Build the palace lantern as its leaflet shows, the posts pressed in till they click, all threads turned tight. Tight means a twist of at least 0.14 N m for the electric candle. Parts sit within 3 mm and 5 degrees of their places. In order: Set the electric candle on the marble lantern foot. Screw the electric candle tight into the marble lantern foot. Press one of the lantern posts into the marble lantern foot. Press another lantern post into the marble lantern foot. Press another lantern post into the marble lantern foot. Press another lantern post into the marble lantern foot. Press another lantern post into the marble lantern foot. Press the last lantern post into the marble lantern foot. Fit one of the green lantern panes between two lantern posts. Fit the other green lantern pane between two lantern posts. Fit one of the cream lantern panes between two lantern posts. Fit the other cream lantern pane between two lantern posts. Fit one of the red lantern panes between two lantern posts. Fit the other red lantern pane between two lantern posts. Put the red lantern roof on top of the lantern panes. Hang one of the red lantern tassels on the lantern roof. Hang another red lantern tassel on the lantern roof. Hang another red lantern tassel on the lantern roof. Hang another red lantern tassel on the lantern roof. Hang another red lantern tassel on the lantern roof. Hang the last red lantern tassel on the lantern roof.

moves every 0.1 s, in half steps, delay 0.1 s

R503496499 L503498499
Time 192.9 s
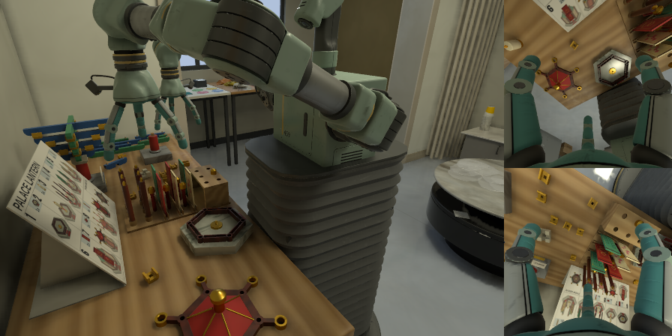C524 R428569505500600500540500408142t500418647i571541647m429541647e475486554 L440551397500600500460500592142t500582647i571459647m429459647e497503355

R503492499 L503492499
R503480499e495484497 L503480499e496484503
R503462499e495464497 L504462497e497466501
R503442499e496446495 L505442498e499448502
R504428497e498438495 L505428498e500438504
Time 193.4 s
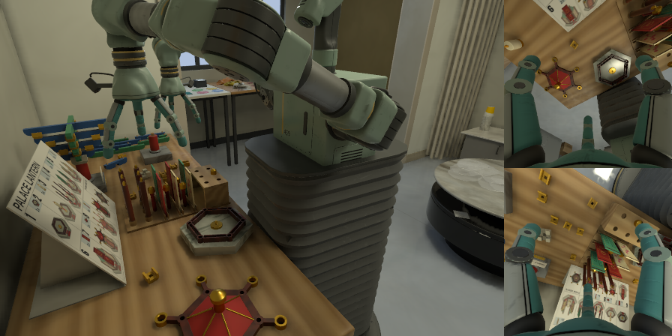C524 R428567505500600500540500408142t500418647i571541647m429541647e475485554 L440549397501600500460500592142t500582647i571459647m429459647e497501356

R505432498e498440495 L504432500e499440506
R504436497e496442495 L503436499e497444505
R503442499e495444497 L503444499e496446503
R503442499e493444496 L501444498e496446503
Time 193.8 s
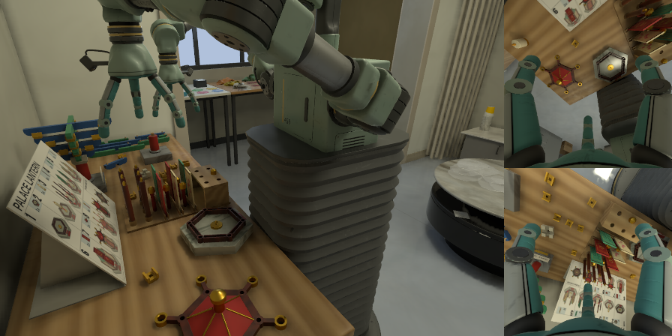C524 R429556505500600500540500408142t500418647i571541647m429541647e475475553 L440539397500600500460500592142t500582647i571459647m429459647e497491356

R503448499e492446498 L503450499e496450500
R503462499e489458499 L504462497e495462497
hold
L504492497
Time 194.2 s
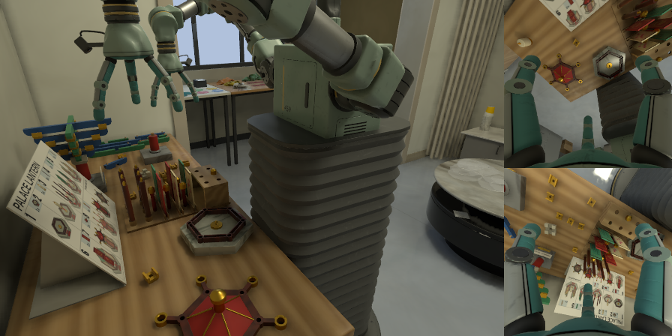C524 R428548505500600500540500408142t500418647i571541647m429541647e475466554 L440531397500600500460500592142t500582647i571459647m429459647e497482356

L503498499
hold
hold
hold
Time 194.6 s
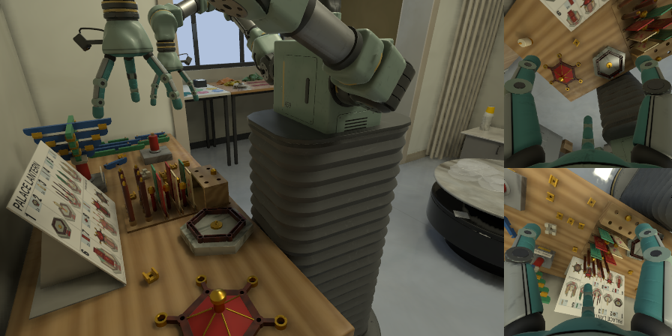C524 R428548505500600500540500408142t500418647i571541647m429541647e474465554 L440530396501600500460500592142t500582647i571459647m429459647e496482355

B500500499
B498501492
B495504480
B491507466
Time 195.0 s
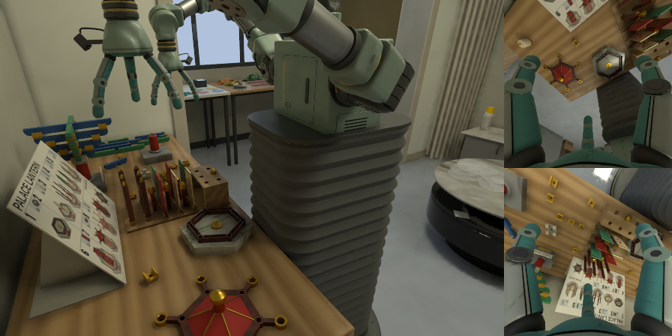C524 R429548506500600500539500408142t500418647i571541647m429541647e475465554 L439530398501600500461500592142t500582647i571459647m429459647e496481356

R509494500 B488510453
B484512441
B482515431
B481516424
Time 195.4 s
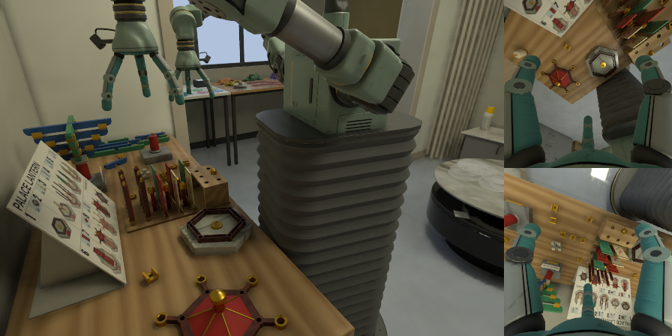C524 R444548521500600500526500403142t500418647i571541647m429541647e494465561 L439530412501600500474500597142t500582647i571459647m429459647e490481361

B480517419
B479517417
B479517418
B481517422
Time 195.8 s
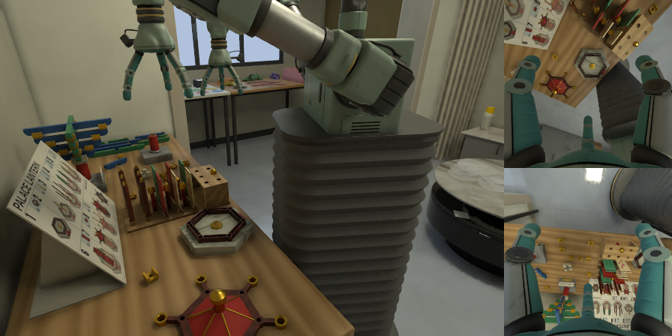C524 R472548540500600499504499400142t500418647i571541647m429541647e528465568 L443530435501600500497500600142t500582647i571459647m429459647e481481374

B482515428
B484513436
B486511447
B490509460
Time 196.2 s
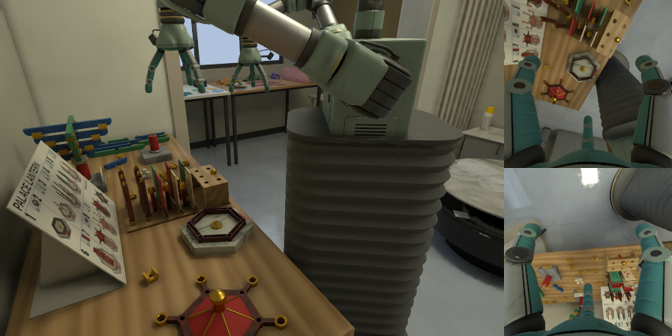C524 R499547551500600500484500401142t500418647i571541647m429541647e560465567 L450530453500600500516500599142t500582647i571459647m429459647e475481387

B493505473
B497502487
hold
hold
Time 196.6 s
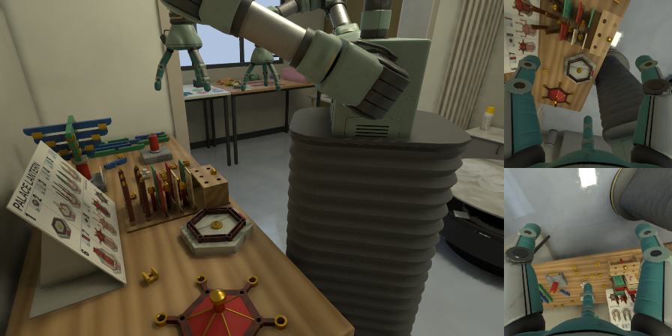C524 R508547553500600500478500402142t500418647i571541647m429541647e574465565 L453530459500600500522500597142t500582647i571459647m429459647e474482393

hold
hold
hold
hold
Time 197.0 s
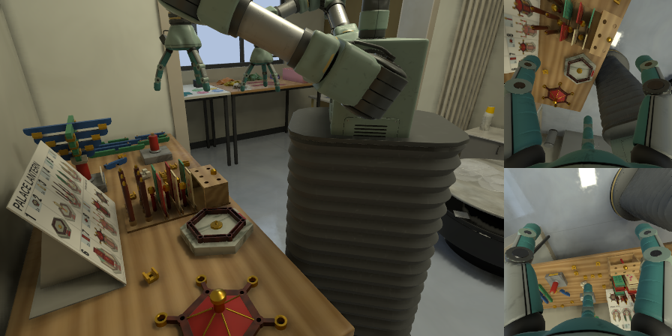C524 R508548553500600500478500402142t500418647i571541647m429541647e574465565 L452530459501600500522500597142t500582647i571459647m429459647e474481392

hold
hold
L496498466500496500500t500497500i497502500m503502500
L490498435500492500500t500488500i490506500m510506500
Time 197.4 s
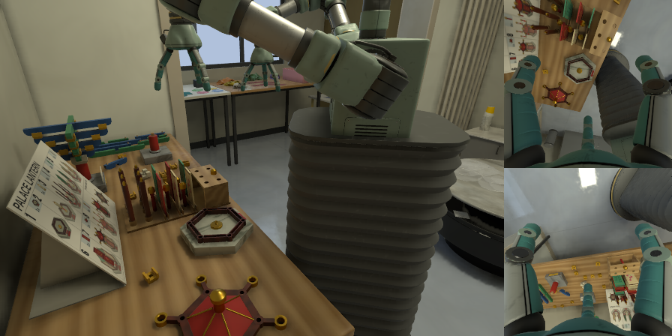C524 R508548553500600500478500402142t500418647i571541647m429541647e574465565 L453530459501600500522500597142t500582647i571459647m429459647e474481392

L483496395500486500500t500488500i490506500m510506500
L480496371500482500500t500490500i490505500m510505500
L476498358500480500500t500493500i490505500m510505500
L476498356500480500500t500495500i490506500m510506500
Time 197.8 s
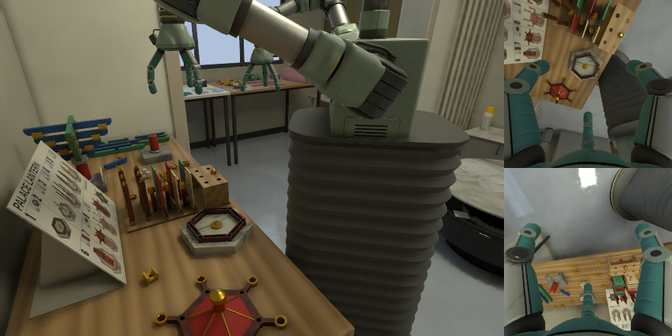C524 R508547553500600500478500402142t500418647i571541647m429541647e574465565 L450530444500600500515500599121t500569647i559466647m441466647e474482381

L476498356500482500500t500495500i491506500m509506500
L476498358500482500500t500494500i491506500m509506500
L476498356500480500500t500493500i490506500m510506500
L476500356500480500500t500492500i490506500m510506500
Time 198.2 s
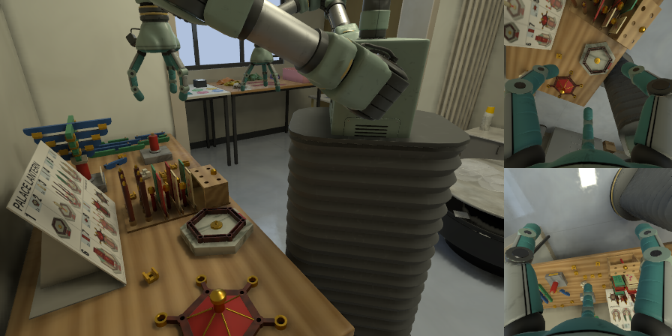C524 R508547553500600500478500402142t500418647i571541647m429541647e574465565 L446530422500600500505500600098t500561647i548473647m452473647e478483362

L476500354500480500500t500491500i490506500m510506500
L476502356500480500500t500491500i491505500m509505500
L476506356498480500500t500492500i495502500m505502500
L476510358498480500500t500491500i496502500m504502500
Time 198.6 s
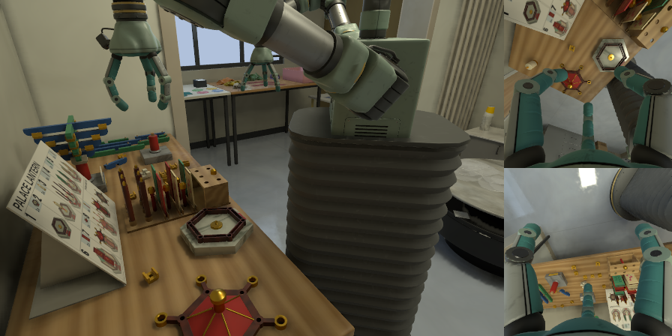C524 R508547553500600500478500402142t500418647i571541647m429541647e574465565 L441531399500600501494499600073t500551647i536479647m464479647e484485346

L476516358498482500500t500500499
L476520358500482500500t500492499i487508497m513508497
L477526360500480500500t500496500i499500500m501500500
L477532362500480500500t500495500i502499500m498499500
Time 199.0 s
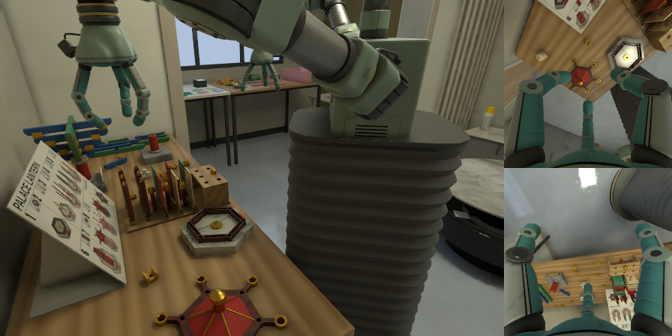C524 R508547553500600500478500402142t500418647i571541647m429541647e574465565 L437533377500600501484499599058t500544646i529483646m471483646e491488334

L477540364498480500500t500497500
L477548366498480500500
L478558372498480500500
L479566376498480502500
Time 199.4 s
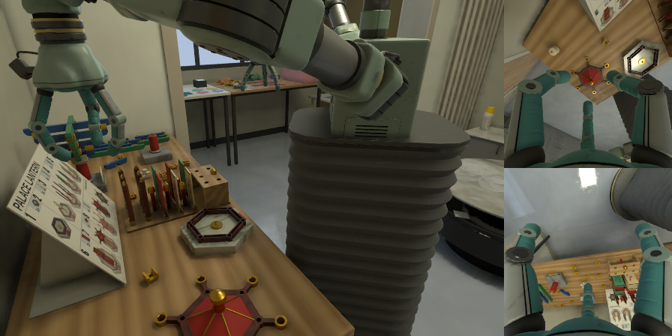C524 R508547553500600500478500402142t500418647i571541647m429541647e574465565 L433540355501600501473500596062t500540646i533481647m467481647e496493326

L481576381498482502500
L482584387498480502500
L483596397500480500500
L484604407500480500500
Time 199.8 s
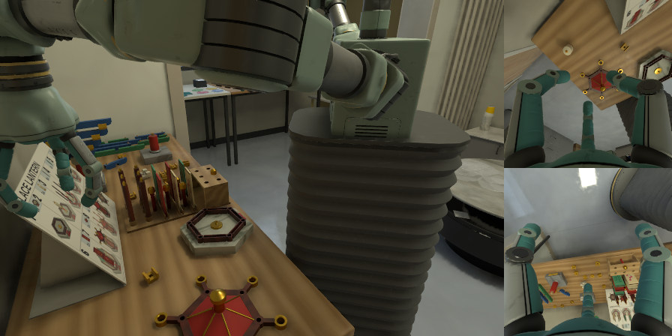C524 R508547553500600500478500402142t500418647i571541647m429541647e574465565 L430553337500600500463500593062t500539646i534481647m466481647e498500321

L488614419500480500500
L489620431498482502500
L491628445498482502500
L494632454500480502500
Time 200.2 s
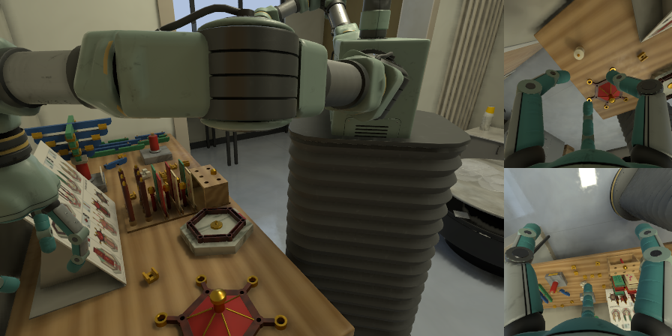C524 R508547553500600500478500402142t500418647i571541647m429541647e574465565 L427571324501600500453500588062t500539646i534481647m466481647e498509319

L496634466500480502500
L499634476500480502500
L500628486500484502500
L501614492500486502500
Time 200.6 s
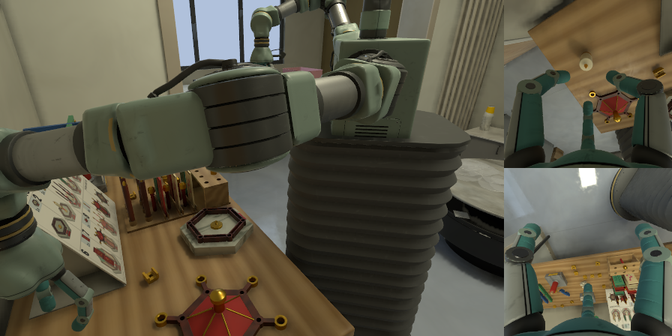C524 R508547553500600500478500402142t500418647i571541647m429541647e574465565 L426593318500600500444500583062t500539646i534481647m466481647e496519319

L501578496
hold
hold
hold
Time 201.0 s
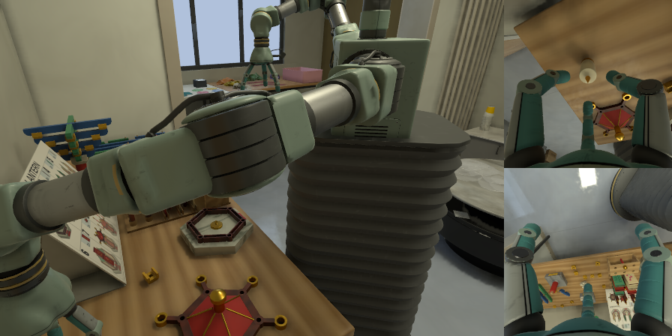C524 R507547553500600500478500402142t500418647i571541647m429541647e574465565 L426605317500600501440500580062t500539646i534481647m466481647e494526321

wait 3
L502496502
L504494501
hold
L504494501
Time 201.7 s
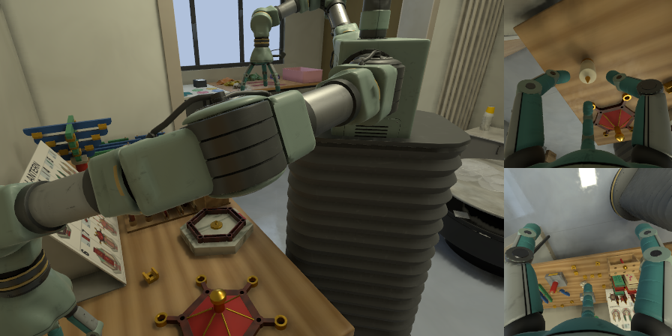C524 R508547553500600500478500402142t500418647i571541647m429541647e574465565 L426605317500600501440499580062t500539646i534481647m466481647e494526321

hold
hold
L504540503t500495500i496502500m504502500
L504580503498500498500
L506596503i496502500m504502500
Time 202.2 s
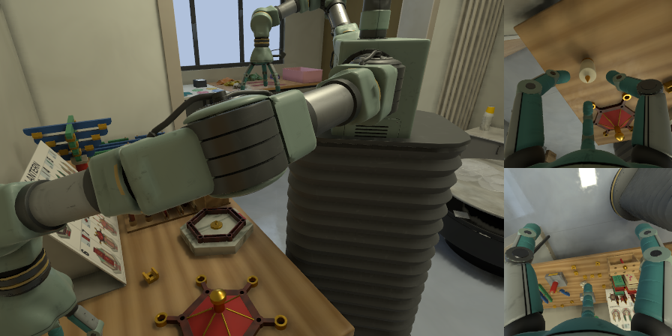C524 R508547553500600500478500402142t500418647i571541647m429541647e574465565 L426606317500600501440499580061t500538646i533481647m467481647e494526320

L504576501t500495500i496503500m504502500
L502542500i496503500m504503500
L502516502t500496500i496502500m504503500
Lt500496500i496502500m504503500
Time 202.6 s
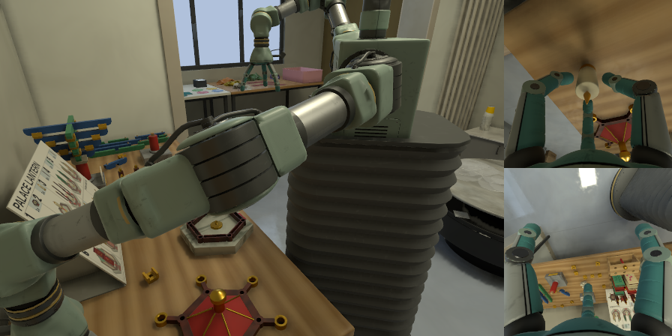C524 R507547553500600500478500402142t500418647i571541647m429541647e574465565 L427619317501600500440501580049t500532646i528484647m472484647e492533324

Lt500496500i496502500m504502500
Lt500496500i496502500m504502500
Lt500496500i496502500m504502500
Lt500496500i496502500m504502500
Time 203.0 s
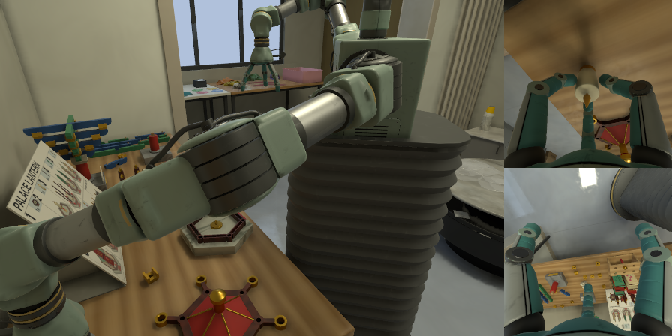C524 R508547553500600500478500402142t500418647i571541647m429541647e574465565 L427620317500600500440501580039t500527646i524486647m476487646e492534324

L502494500t500496500i496503500m504502500
L502476502500498500500t500498500i500501500m504502500
L504454503500496500500t500489495i486508493m514508493
L510424517500488500500t500478489i472516482m527516482
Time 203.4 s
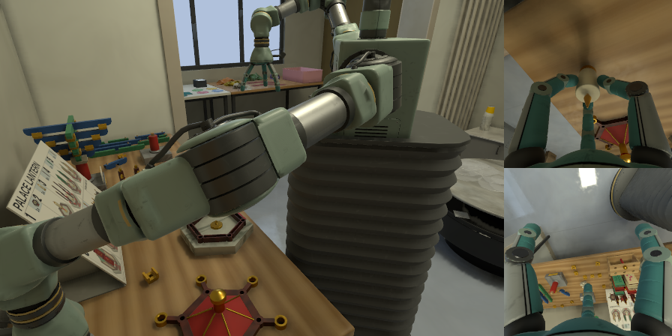C524 R508547553500600500478500402142t500418647i571541647m429541647e574465565 L427619317501600500440501580033t500524647i522487647m479488647e492533324

L516406534500482500500t500470482i462521471m536521471
L528406565500476500500i463521472m535520473
L539422590500474500500i464520473m534519474
L548448611500472500500t500472484i464521473
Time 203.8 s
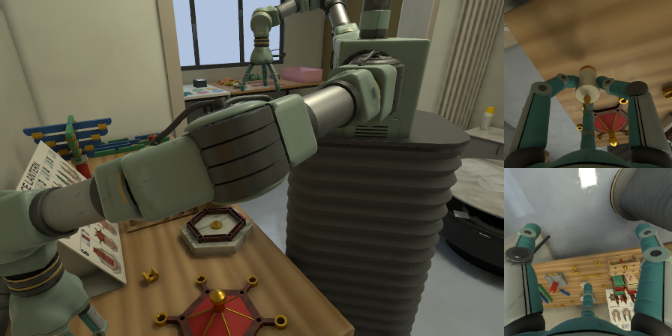C524 R508547553500600500478500402142t500418647i571541647m429541647e574465565 L428607321500600500434500575028t500522645i520488646m481489645e496527319

L553470622500472500500
L554484628502472500500
L554492630502472500500
L554496630502472500500e483498510
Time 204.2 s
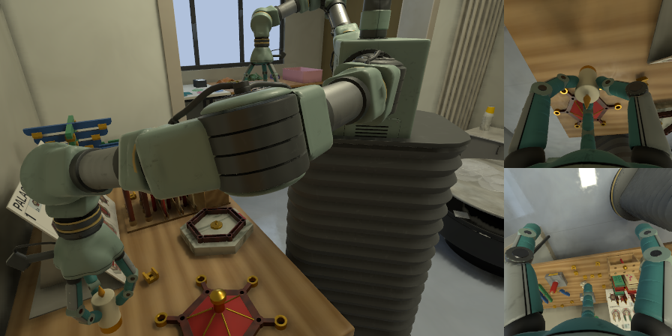C524 R508547553500600500478500402142t500418647i571541647m429541647e574465565 L436601339500600499423501564028t500522645i520488646m481489645e499523316

L554498630502472500500e474498519
L556496630500472500500e469496528
L556496630500472500500
L556496630500472498500
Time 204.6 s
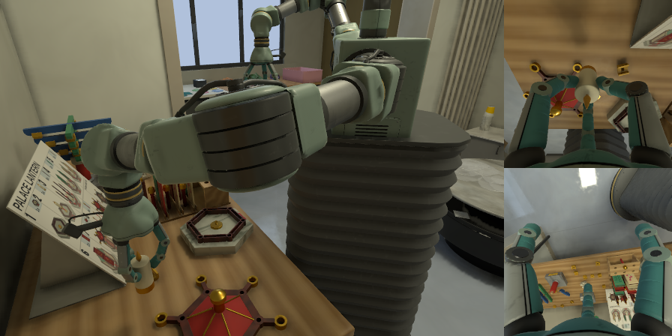C524 R508547553500600500478500402142t500418647i571541647m429541647e573465565 L444601360500600500414500552028t500522645i520488646m481489645e497523318

L554496628502472498500
L554498628502472498500
L554498628502472500500
L554498628500472500500
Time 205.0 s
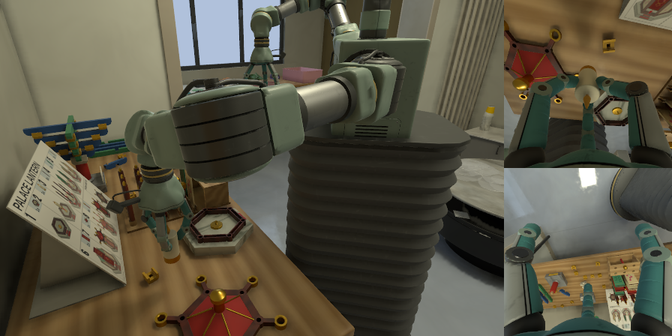C524 R508547553500600500478500402142t500418647i571541647m429541647e574465565 L452601380500600499408501538028t500522645i520488646m481489645e490524324

L554496628500470500500
L554498628500470500500
L554498628502472500500e437518596
L556498628502472500500e439514606
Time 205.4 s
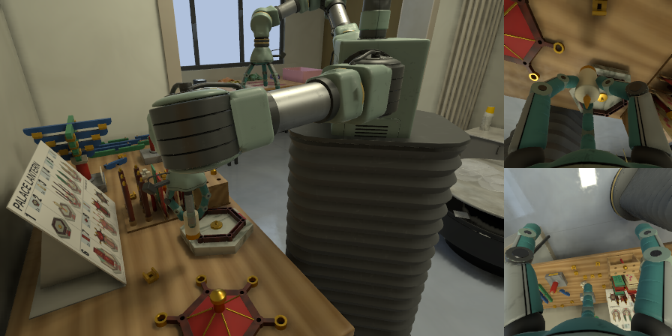C524 R508547553500600500478500402142t500418647i571541647m429541647e574465565 L460601401500600499403500523028t500522645i520488646m481489645e481526336

L554500624502474500500e445520606
L545512601500476500500
L533526574500482500500
L521524542500488500500
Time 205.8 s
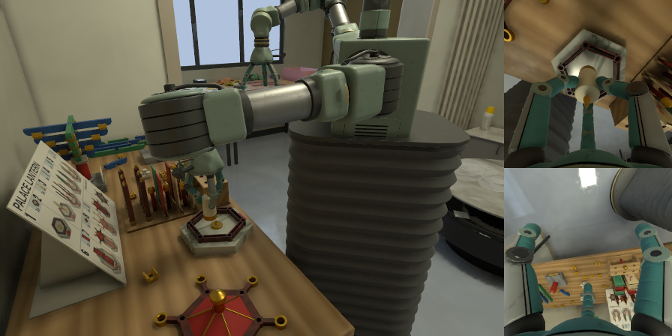C524 R508547553500600500478500402142t500418647i571541647m429541647e574465565 L468601420500600500400500509028t500522645i520488646m481489645e472529352

L510514519502494500500
L504504503m535519474
hold
hold
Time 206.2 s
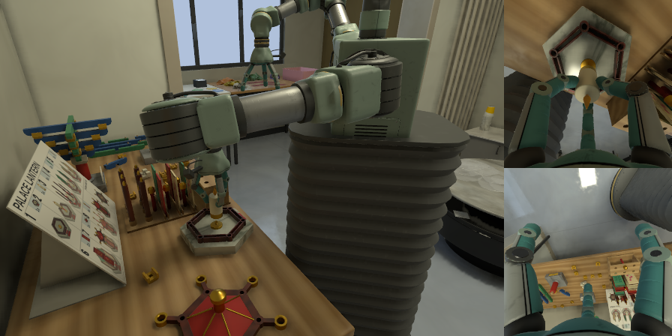C524 R508548553500600500478500402142t500418647i571541647m429541647e574465565 L470605426500600500400500504028t500522645i520488646m481489645e470533357

hold
hold
L502498498
L501500496
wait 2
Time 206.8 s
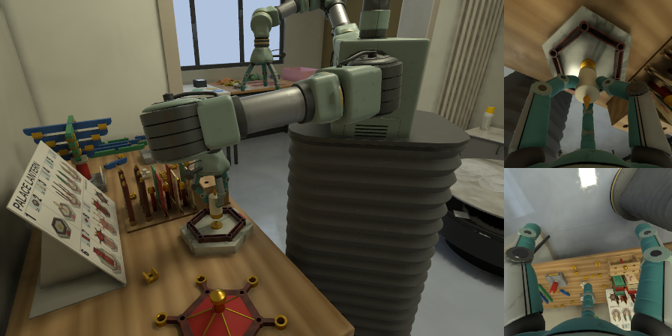C524 R508548553500600500478500402142t500418647i571541647m429541647e574465565 L470605426501600500400501504028t500522645i520488646m481489646e470533357

hold
L500504498496500502500
L500510498494500503500
L500512498
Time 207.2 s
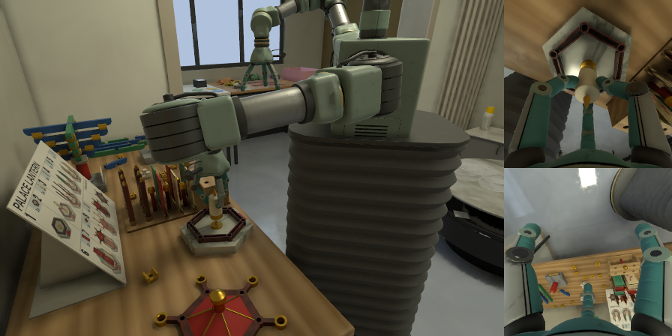C524 R508547553500600500478500402142t500418647i571541647m429541647e574465565 L470605425500600499400500504028t500522645i520488646m481489646e470533357

L500510500494500501500
L500514498
L500518498
L502522498
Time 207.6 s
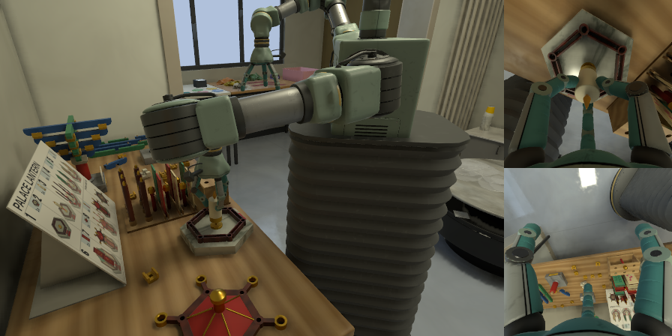C524 R508548553500600500478500402142t500418647i571541647m429541647e574465565 L470608425500600496400500504028t500522645i520488646m481489646e469534359

L502520500
L502514498
L502506498500506502500t500473485m535518474
L504502498500540502500
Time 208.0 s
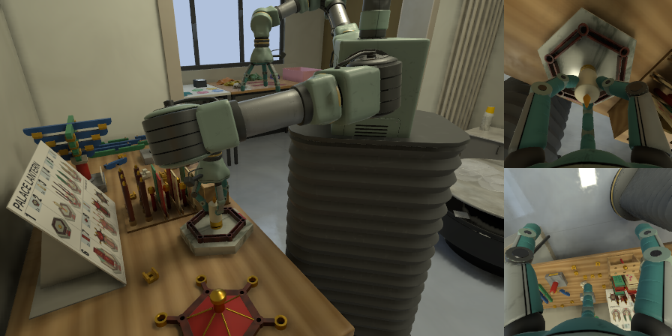C524 R508547553500600500478500402142t500418647i571541647m429541647e574465565 L470611425500600496400500504028t500522645i520488646m482489645e469536359

L504502500500578502500
L504502500500612500500
L504502500500628500500
L504502498500634500500
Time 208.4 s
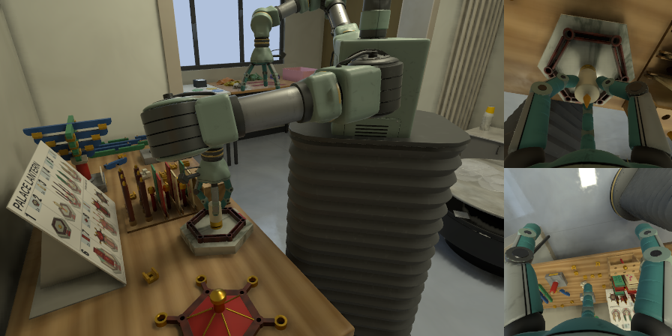C524 R508547553500600500478500402142t500418647i571541647m429541647e574465565 L470611425498600497409499542028t500522645i521488646m482489645e469533360

L504502498500634500500
L504502498500634500500
L504502498500634500500e494458513
L504502498500634500500
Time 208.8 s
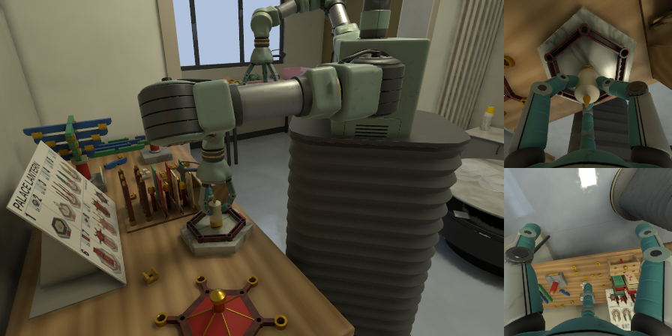C524 R508547553500600500478500402142t500418647i571541647m429541647e574465565 L470611425497600499459500591028t500522645i521488646m482489645e468527360

L502502498500634500500
L502502498500634500500
L502502498500634500500
L502502498502636500500
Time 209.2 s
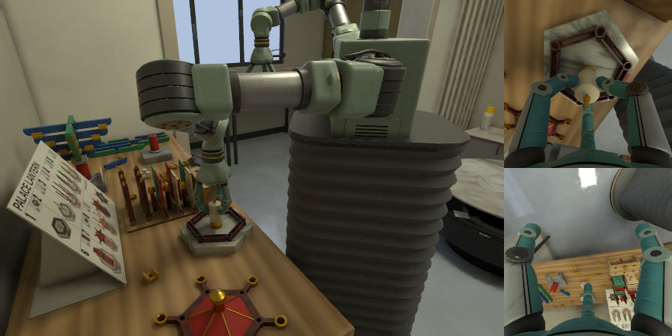C524 R508547553500600500478500402142t500418647i571541647m429541647e574465565 L470611425497600501529500596028t500522645i520488646m482489645e468521362

L502502500502636500500
L502502500502636500500
L502502500502634500500e499482510
L502502500500634500500
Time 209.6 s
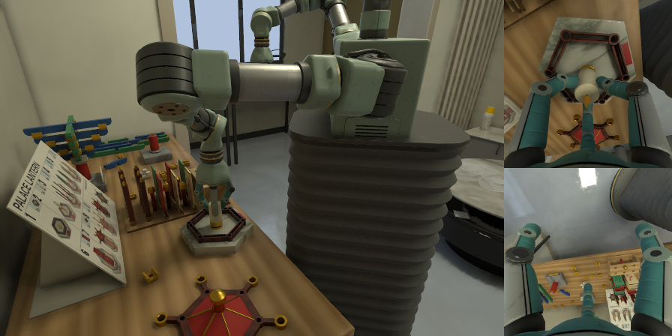C524 R508547553500600500478500402142t500418647i571541647m429541647e574465565 L470611425499600503585499552028t500522645i520488646m482489645e467515364

L502502500500634500500e499500504
L502502500500634500500t501473485i464521472
L502502500502634500500e499504504
L502502500502634500500e499504504
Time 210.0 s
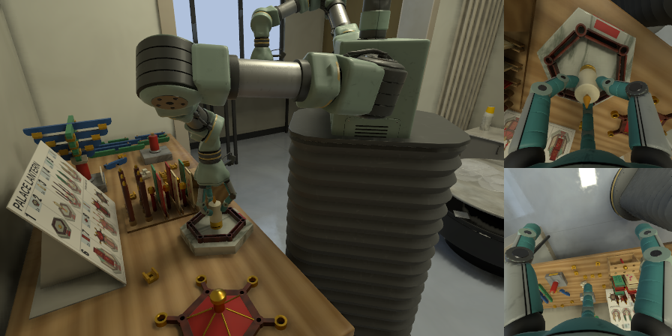C524 R508547553500600500478500402142t500418647i571541647m429541647e574465565 L470611425501600503599499483028t500522645i520488646m481489645e467513365

L504502500502628500500
L504502500500596498500
hold
hold
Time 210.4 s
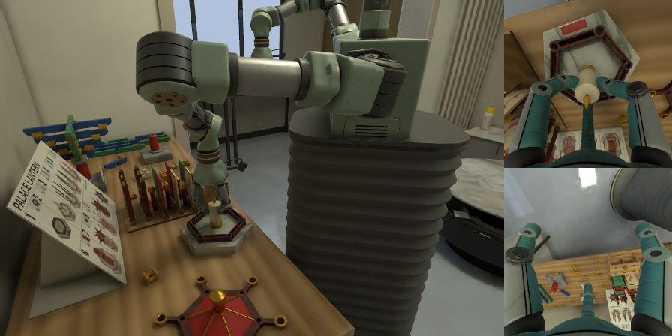C524 R508548553500600500478500402142t500418647i571541647m429541647e574465565 L470611425503600502570500428028t500522645i520488646m481489645e467512366

hold
hold
hold
L504502501498498502500t500486494i479512489m520510490
L504500501497494506500t500501500i499500500m501500500
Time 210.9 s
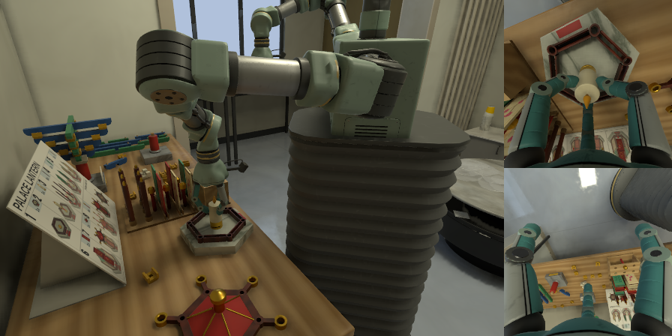C524 R508547553500600500478500402142t500418647i571541647m429541647e574465565 L470611425503600501566499425028t500522645i520488646m481489645e467511367

L506502501497474506500t500501500i501499500m499499500
L504502501499450504500t500502500i502499500m498499500
L504502500500414500500t500503500i503498500m498498500
L502500500500386500500
